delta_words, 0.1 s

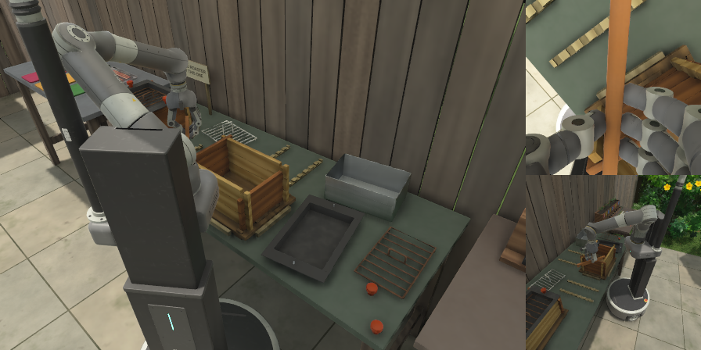R -333 748 1329, 1 100 1, 98 -1 18, 9, tips 0 -17 175, 30 15 178, 0 15 178, -30 15 178. Base. Camera 1016, -2 59 80, 100 4 0

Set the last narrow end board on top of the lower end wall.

R right 40 near 32 cw 8 close 9t500527487i500485494m500485494r500483493 B500500500
